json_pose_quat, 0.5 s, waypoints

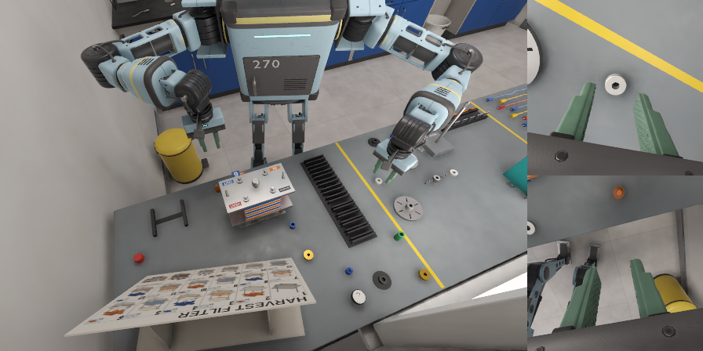R 399 -230 159, 1 0 -100, 33 -94 0, 32. L 438 343 41, 0 0 -100, -81 -58 0, 40. Base. Camera 916 -37 726, -57 -3 -82, -1 100 -4
{"right": {"position": [0.399, -0.230, 0.159], "rotation": [0.002, 0.986, 0.169, 0.003], "gripper": 0.032}, "left": {"position": [0.438, 0.343, 0.041], "rotation": [0.003, -0.890, 0.457, 0.000], "gripper": 0.040}, "base": [0.000, 0.000, 0.000]}

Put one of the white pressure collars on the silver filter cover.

{"right": {"position": [0.399, -0.230, 0.160], "rotation": [0.002, 0.985, 0.173, 0.002]}, "left": {"position": [0.439, 0.341, 0.014]}}
